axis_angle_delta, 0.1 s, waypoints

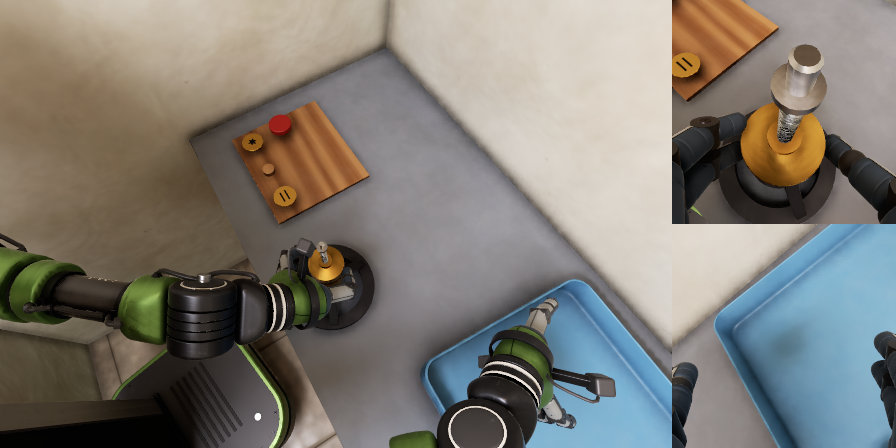R 655 -432 972, 57 -36 -74, -69 -69 -21, 126, tips 0 -75 146, 12 74 147, -12 74 147. L 515 -113 946, 60 29 -74, 44 -90 0, 54, tips 0 36 145, 12 -35 146, -12 -35 146. Base. Camera 428 -285 1522, 24 34 -91, 75 -66 -5

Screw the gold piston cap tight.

right position: 0.0 0.1 0.0; rotation: -0.28 0.81 -0.51 0.2
left position: 0.0 0.3 -0.2; rotation: 0.02 0.01 -1.00 30.2; gripper: 3.8; thumb: 0.0 -2.8 -0.8; index: 0.0 2.4 -0.5; middle: 0.0 2.2 -0.5
base: -0.1 0.0 0.0
